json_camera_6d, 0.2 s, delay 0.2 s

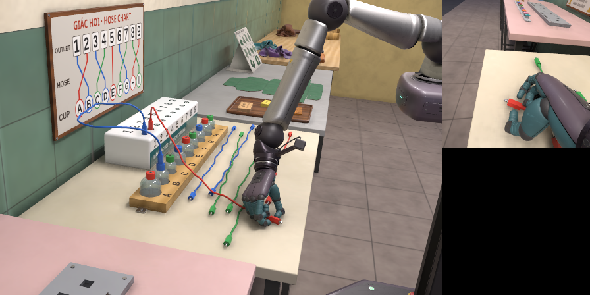R 128 189 1140, 29 95 6, -62 24 -75, 14, tips 19 26 106, 18 67 107, 6 43 74, -10 40 66, -21 39 60. Base. Camera 566, 6 -93 -35
{"arm": {"position": [0.128, 0.189, 1.140], "rotation": [0.727, -0.182, -0.662, -0.622, 0.236, -0.747], "gripper": 0.014, "thumb": [0.019, 0.026, 0.106], "index": [0.018, 0.067, 0.107], "middle": [0.006, 0.043, 0.074], "ring": [-0.010, 0.040, 0.066], "little": [-0.021, 0.039, 0.060]}, "base": [0.000, 0.000, 0.000]}

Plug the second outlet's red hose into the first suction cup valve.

{"arm": {"position": [0.128, 0.193, 1.142], "rotation": [0.725, -0.180, -0.664, -0.623, 0.239, -0.745], "gripper": 0.007, "thumb": [0.017, 0.031, 0.107], "index": [0.018, 0.062, 0.108], "middle": [0.006, 0.043, 0.074], "ring": [-0.010, 0.040, 0.067], "little": [-0.021, 0.039, 0.060]}, "base": [0.000, 0.000, 0.000]}
